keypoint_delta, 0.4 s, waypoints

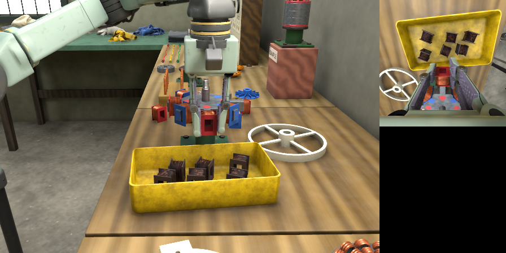R 33 218 544, 0 100 0, -100 0 -1, 29. Base. Camera 328, 0 38 92, 100 1 0

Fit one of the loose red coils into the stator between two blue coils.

R500500520491501500508500501 B500500500
